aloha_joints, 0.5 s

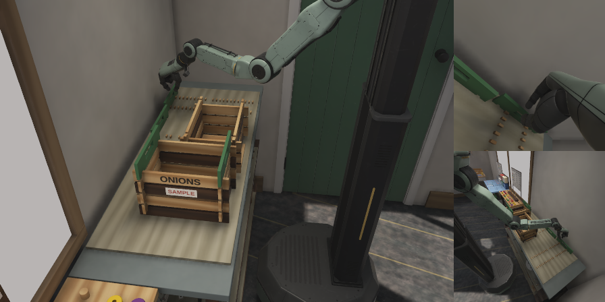R joints 27 33 64 1 -54 -28, 736 -335 124, 1 -30 -95, 99 -9 4, 5, tips 19 39 149, 21 74 150, 8 52 90, -13 49 80. Torso joints 787. Base. Camera 274 1273 948, 10 -81 -58, -99 -12 -1
[0.476, 0.572, 1.120, 0.022, -0.949, -0.483, 0.04, 0.019, 0.039, 0.149, 0.021, 0.074, 0.150, 0.008, 0.052, 0.090, -0.013, 0.049, 0.080, 0.787, 0.000, 0.000, 0.000]

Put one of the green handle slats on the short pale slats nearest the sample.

[0.497, 0.643, 0.858, -0.068, -0.606, -0.515, 0.04, 0.019, 0.039, 0.149, 0.021, 0.073, 0.150, 0.008, 0.052, 0.090, -0.014, 0.049, 0.080, 0.787, 0.000, 0.000, 0.000]
